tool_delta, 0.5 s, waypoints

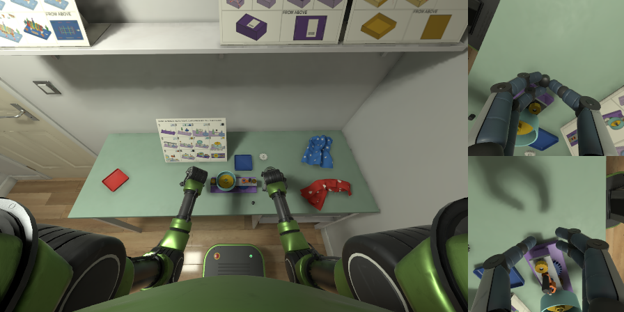R 188 914 385, -1 100 -2, -21 -2 -98, 30, tips 0 -24 145, 12 23 147, -12 23 146. L -203 902 383, 1 100 0, -58 1 81, 6, tips 0 13 145, 12 -15 147, -12 -6 146. Base. Head 0 57. Camera 1796, 0 84 54, 100 0 0

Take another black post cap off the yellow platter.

R524463494502500510499t500501500i500500500m500500500 L625551541499501501494t500490496i500512495m500507497 B501500500
